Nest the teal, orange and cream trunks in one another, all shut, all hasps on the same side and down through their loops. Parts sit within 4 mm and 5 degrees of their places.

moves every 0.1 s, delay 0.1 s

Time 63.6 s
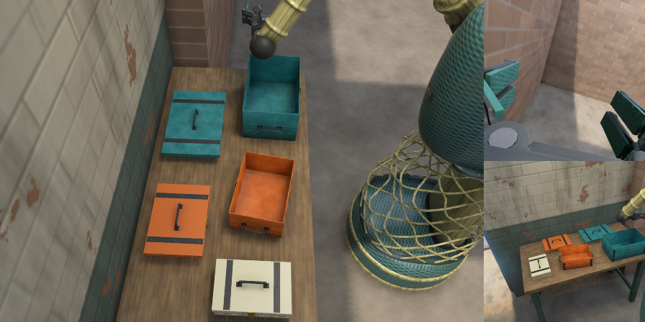C554 R519723583506507600600497494112e588625546

hold
B500500506
B500500520
R499500498 B500500538
R499500496 B500500551
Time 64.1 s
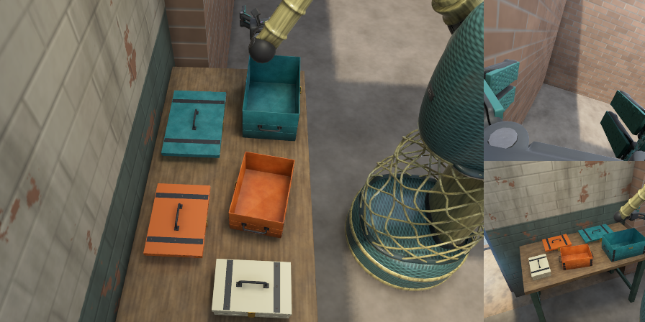C554 R515723576502507600600497498111e587625543

B500500556
R500499499 B500500553
B500500543
B500500527
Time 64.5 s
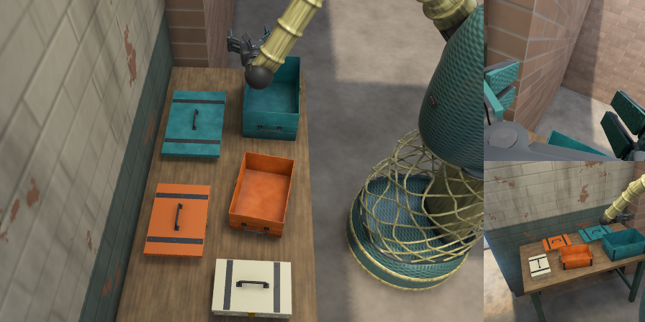C554 R503723545486507599599497514111e579626524

R501500502
R501500504
hold
hold
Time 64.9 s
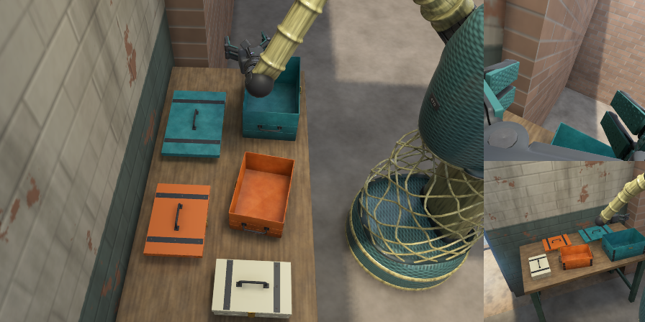C554 R501723540483507598598497517111e577626519

hold
R502501494497498498460
R503503489493496496460
R505505483489493495460
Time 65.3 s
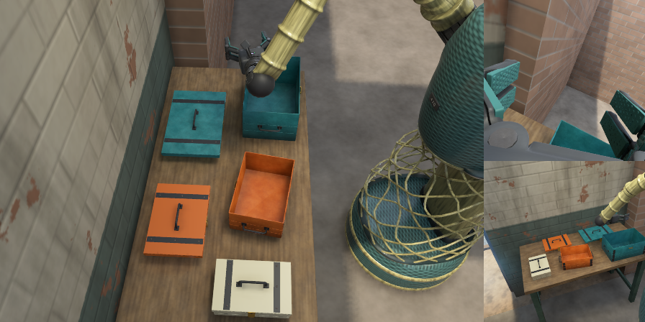C554 R501724538481511598598496519105e578625519

R507506478486492494460
R507506476485491493460
R507507476485491492500
R507507476485491492500
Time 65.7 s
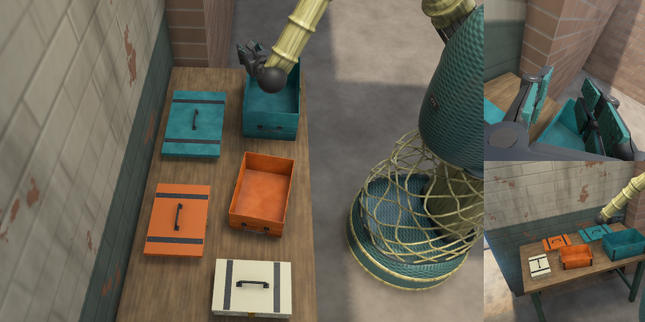C554 R504726528471532590594492533034e582619527

R506507475485491492500
R506507475484490493500
R507507475484490493500
R507507474485490492500
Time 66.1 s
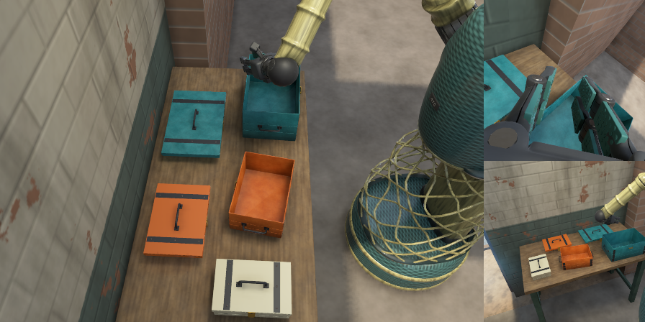C554 R506730517464555575587492548034e584616538

R507508473485490491500
R508510472486490490500
R508510472487490490500
R508510471487489490500
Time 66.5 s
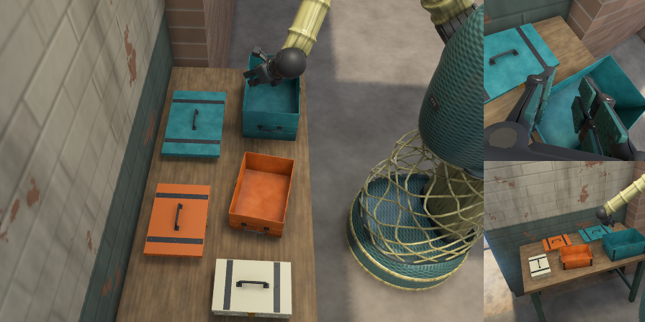C554 R509733505462574556578493562034e584616549

R509511470487489490500
R509512469488489489500
R509512467489488488500
R509512466490488488500
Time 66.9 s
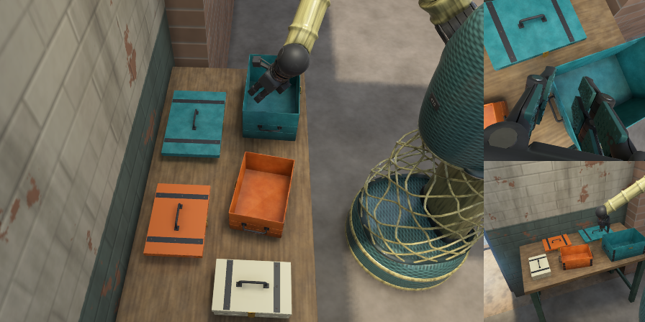C554 R513738491467587535566495575034e581621558

R511514466490487488500
R511514466491487488500
R510514466492487488500
R510515464492487488500
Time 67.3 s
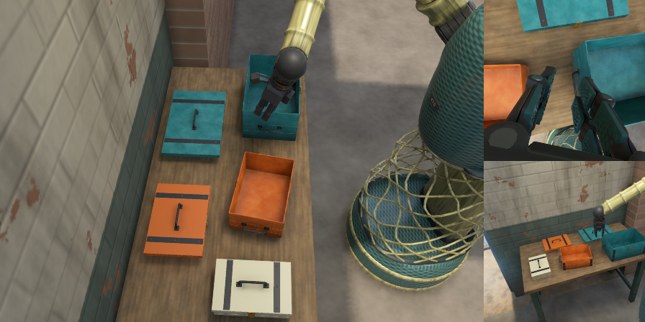C554 R517743476478596518550496587034e575629562

R511516464493486488500
R511515465494486488500
R511515468494487488500
R508512475495490491500
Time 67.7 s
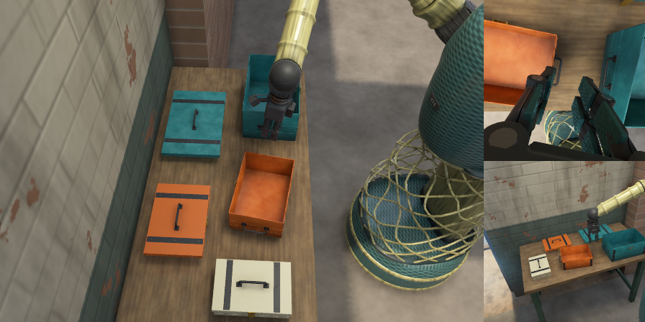C554 R521749461493600505530498595034e566641560

R505508483497494494500
R503504491498497497500
hold
R500500500
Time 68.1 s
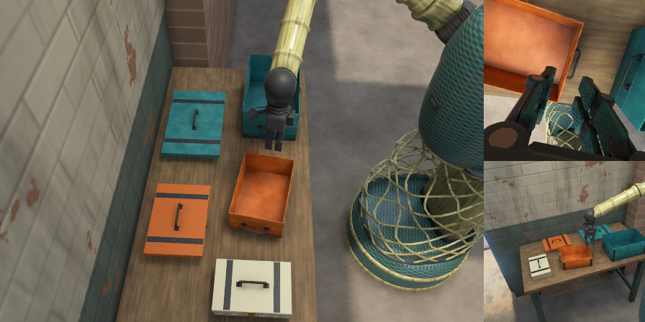C554 R523752454500600500522500598034e562648558

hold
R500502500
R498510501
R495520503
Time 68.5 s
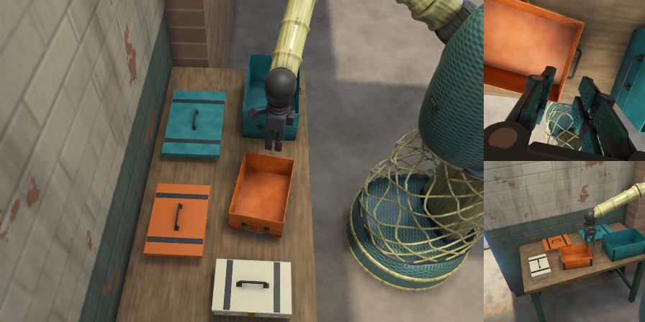C554 R523753454500600500522500598034e561648558

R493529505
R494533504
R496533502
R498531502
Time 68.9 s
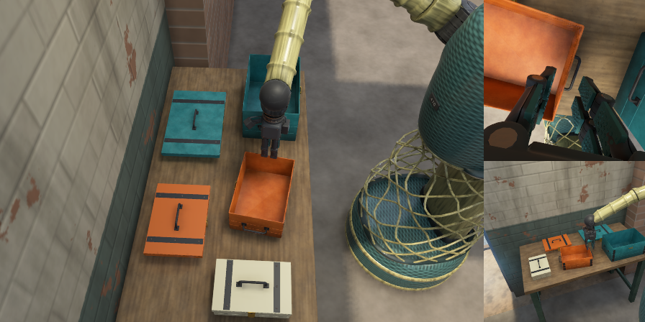C554 R520766456500600500522500597034e558654557

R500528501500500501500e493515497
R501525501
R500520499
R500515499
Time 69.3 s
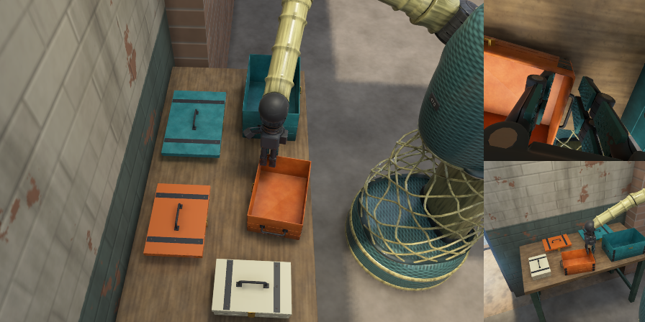C554 R520778457500600500522500598033e555660555

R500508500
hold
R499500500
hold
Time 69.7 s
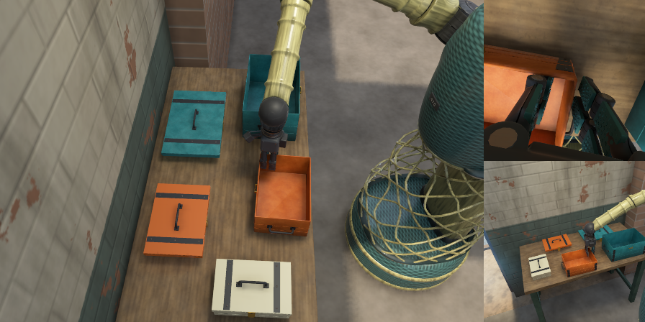C554 R520781456499600500522500598034e554663554

hold
hold
R500490500
R500479500
R501471500
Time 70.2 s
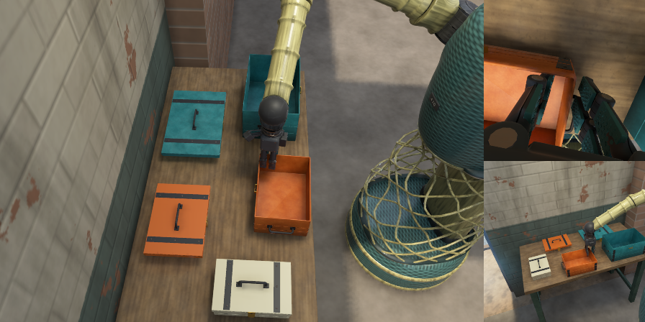C554 R520779456500600500522500598034e555662555

R501469500
R500474500
R500481500
R500490499
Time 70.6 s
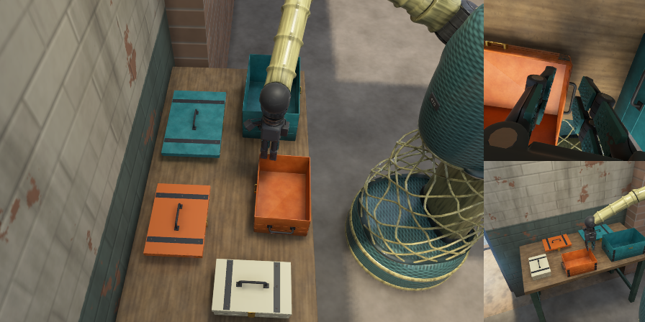C554 R520766457499600500522500597034e558656557

hold
R500500500
hold
R502499500
R510499500500497500500
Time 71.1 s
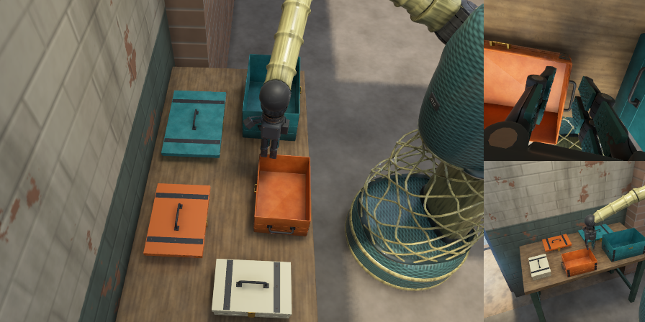C554 R520765456499600500522500597034e558654558

R519500500500494500500
R525504501500492500500
R527510501500492500500
R519518501500495500500
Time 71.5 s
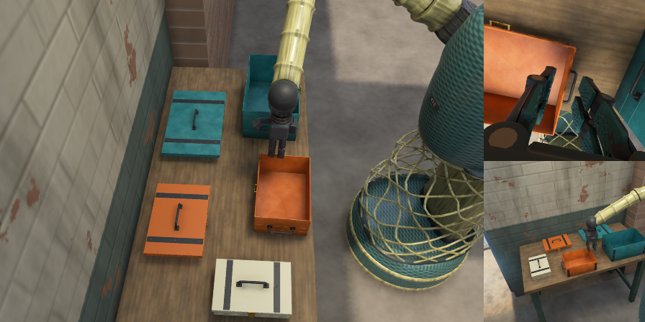C554 R526765456499600500516500599034e559653559

R509524500
R502526499500499499500
R500524500
R500518500
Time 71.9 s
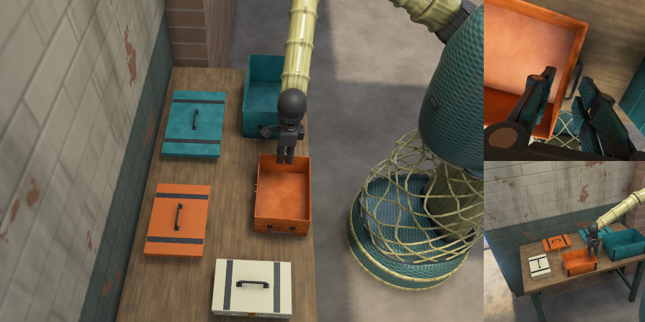C554 R532774456499600500510500600034e557656557

R501513500
R501506500
R500502500
hold
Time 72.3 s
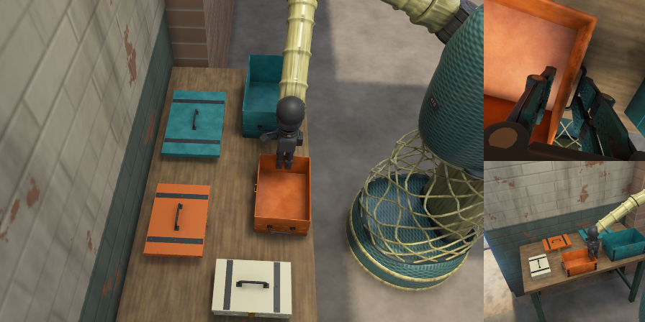C554 R533781457500600500510500600034e556659556

hold
R500500499500500500466
hold
hold
hold
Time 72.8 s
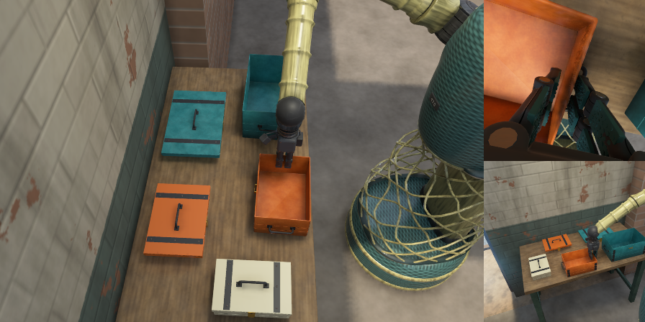C554 R532781456500600500510500600010e556660556

hold
hold
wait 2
R501489500
R500477501500499500500
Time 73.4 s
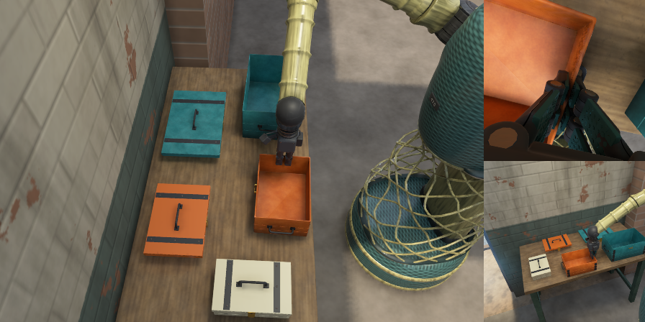C554 R532780457500600500510500600002e556660556

R500466503500494500500
R499459504498489500500
R498459508498485500500
R497462509498483500500
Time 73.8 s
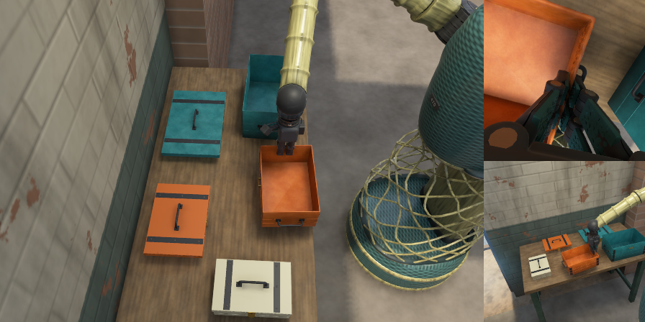C554 R532766458500600502497498600002e559654559

R498466509497482500500
R498465509497483500500
R498465510498483500500
R498466509498482500500
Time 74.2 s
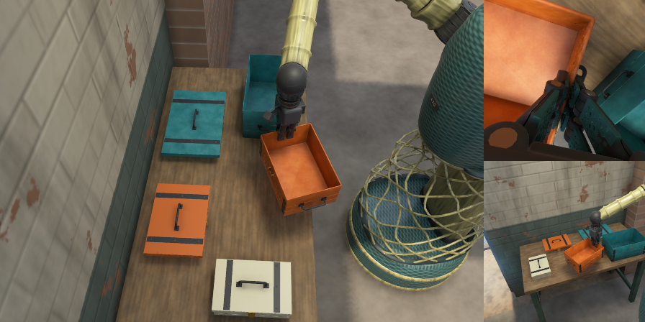C554 R531752463500600502469498595002e562650568

R498469509498482500500
R497471510497483499500
R498475509497483499500
R498480509498483499500
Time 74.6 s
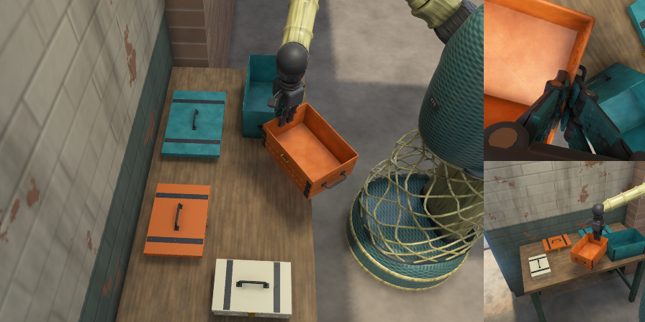C554 R530739467500600501443499582002e566648575

R498484508499482499500
R498487509498482499500
R498492509498483498500
R498495510498483498500e498514515
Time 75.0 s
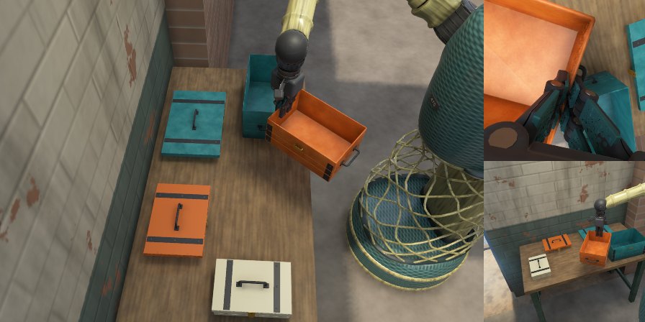C554 R529734471499600501422498563002e567649580

R498497509499483498500
R498499509499483498500
R499498508499482498500
R498498509499482498500
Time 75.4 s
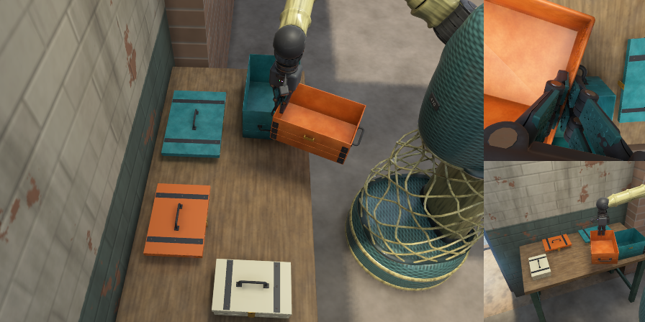C554 R528733475499600501408499538002e567653585

R498499509499483498500
R498499509499483497500
R499498509499483497500
R499498509499483497500
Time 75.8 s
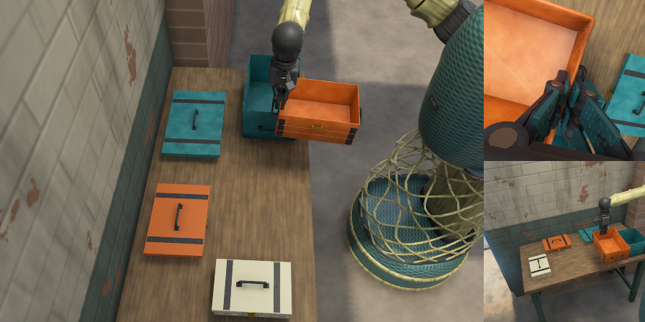C554 R527734479499600501401499510002e567656590

R498498509500483498500
R498499510500483498500
R499499509500482497500
R499498509501482497500
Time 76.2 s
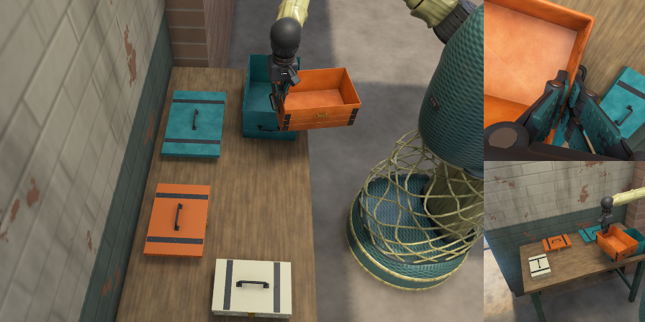C554 R527734483499600500402499482002e568659595

R498498509501483497500
R498498509501483497500
R499499509501483498500
R499499509501483498500
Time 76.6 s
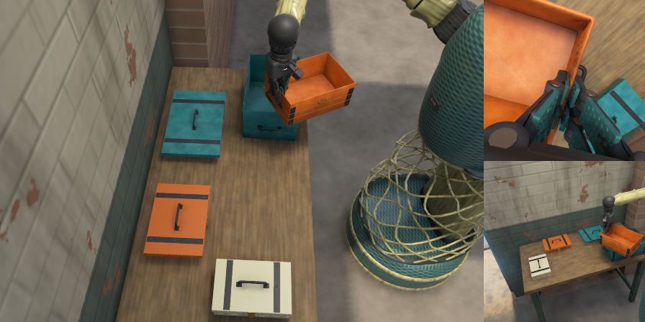C554 R526734487499600500409500458002e569662598

R498498509501483498500
R498497509502483498500e499509505
R499498509502482498500e499509505
R499499509502482497500e500506505
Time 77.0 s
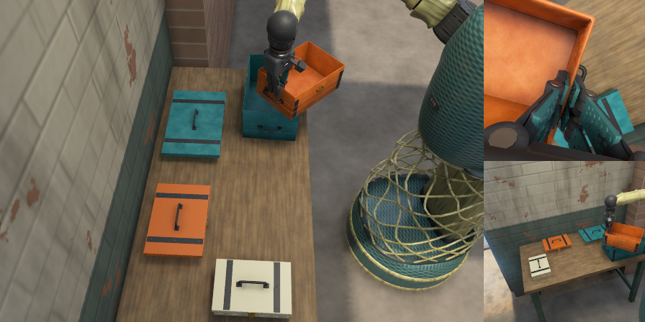C554 R525734491499600500425499434002e569666602

R498498510502483498500e501504504
R498498509502483498500e501504504
R498498509502483498500e501503503
R498498509502483499500
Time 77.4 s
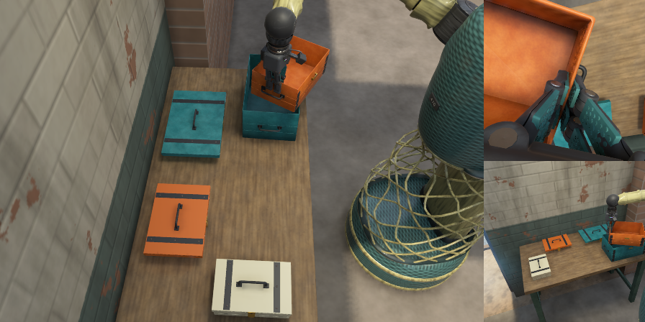C554 R524734496499600500450500413002e570669606

R499499509503483499500
R499499509503483499500
R498498508503484498500
R499498508503486499500
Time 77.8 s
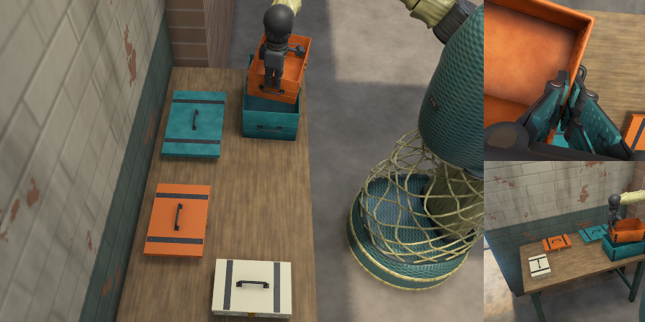C554 R523735500499600500476500403002e572671609

R500498505502490499500
R500497503502494499500
R500497501504498500500
hold
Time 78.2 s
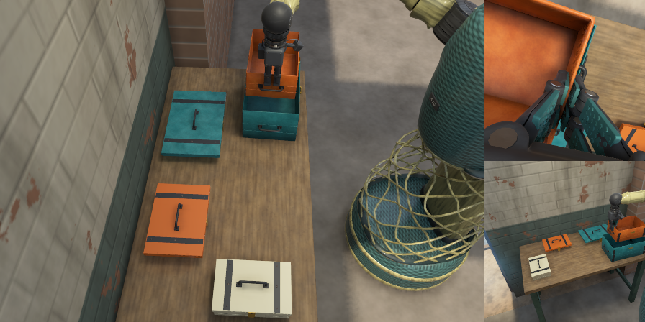C554 R522735503500600500489500401002e573673611

hold
hold
R500498500503500499500
hold
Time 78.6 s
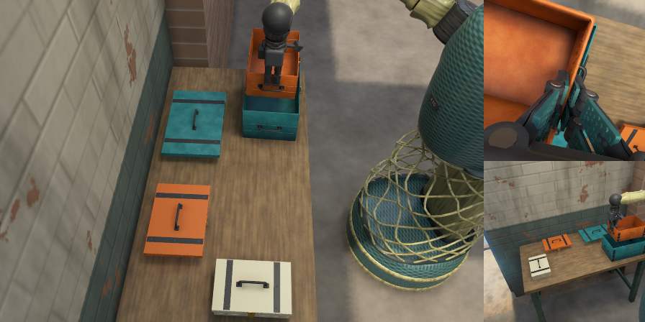C554 R523735502500600501489501401002e572672611

R501503499
R503512500501499500500
R503522500500499499500
R501530501
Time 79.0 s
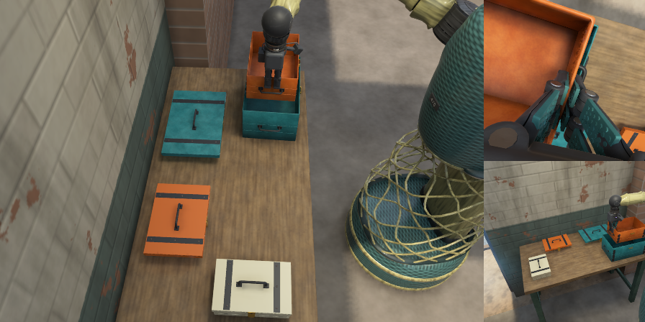C554 R523739502500600500490500400002e572673611

R500534500
R501533499e494517500
R501532499e494518500
R501533500e495515500
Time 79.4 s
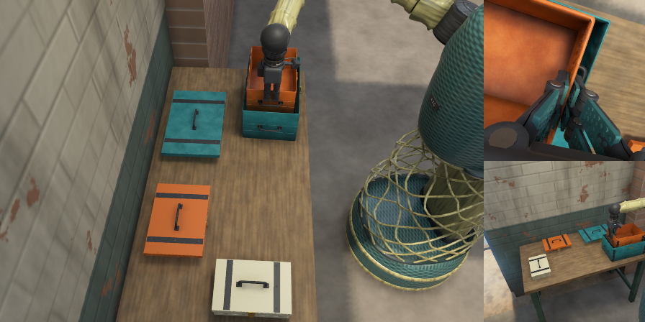C554 R523754502501600499490499400002e570681612

R500533500e495511498
R500533500e495512498
R500529500e495511497
R501524499e495509496
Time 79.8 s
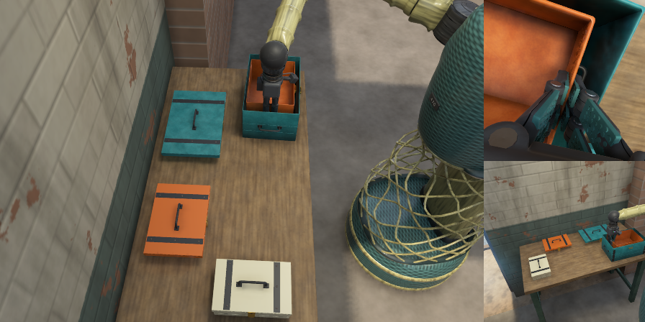C554 R523770502501600499490499400002e568689612

R501517499e496504496
R501512499e497502497
R500508499e497500496
R500508498e497500497
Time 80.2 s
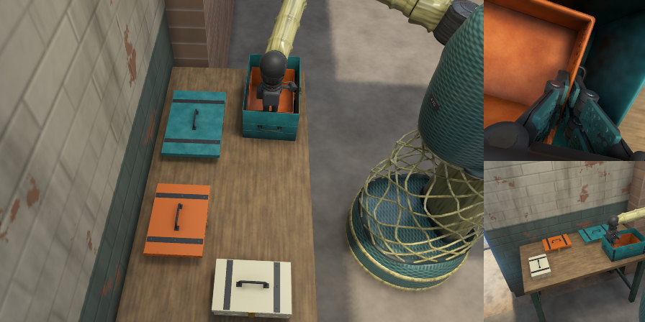C554 R523778502501600499490500401002e567693611

R501506498e498501498
Re501501502
hold
hold
R500498500502500500500
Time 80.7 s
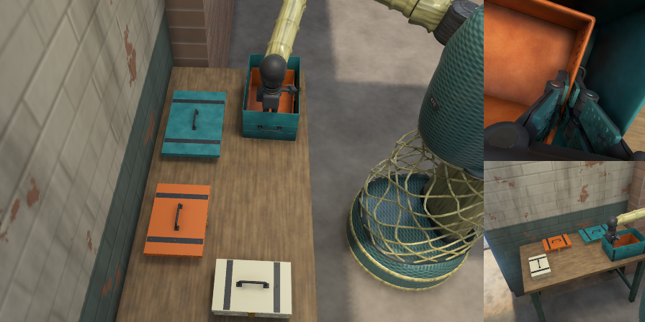C554 R523780502501600502490502401002e566693609

hold
hold
R501498500502500500500
hold
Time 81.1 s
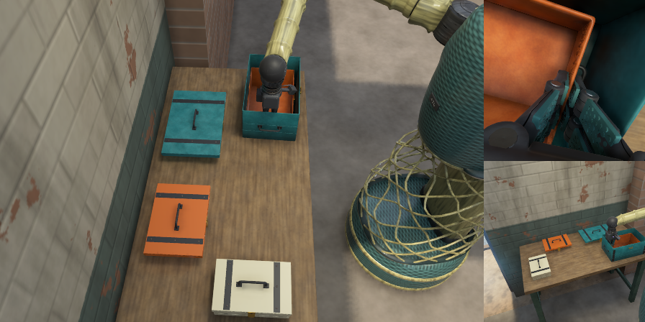C554 R523780502501600502490502401002e566693609

R500498499502500500510
R500500499499500500503
hold
hold
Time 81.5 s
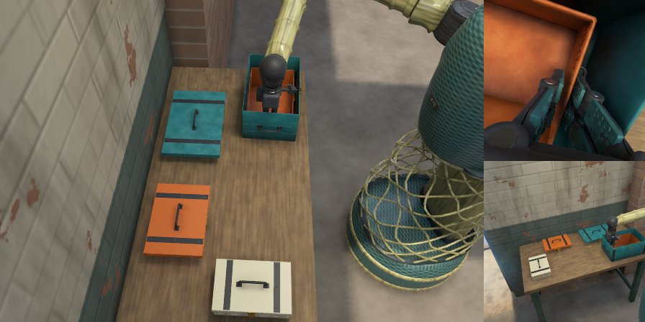C554 R523780502501600501490501401008e566693609

hold
hold
hold
hold
hold
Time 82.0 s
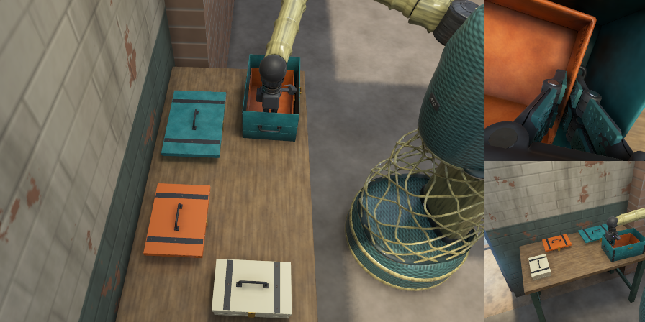C554 R523780502501600501490502401008e566693609

R501500500500500500492
hold
hold
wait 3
R500498500499500500500
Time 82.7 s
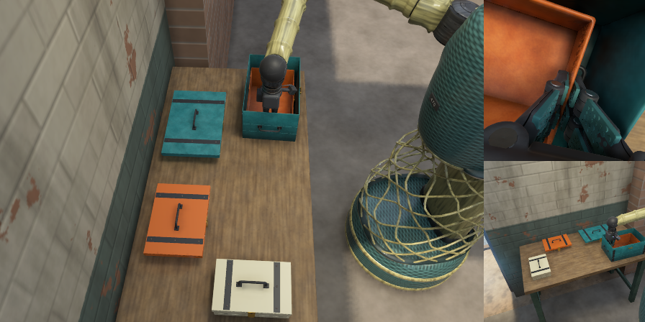C554 R523780502501600501490501400002e566693609

R500495500498500500500
R501492500
R502491499
R502494498
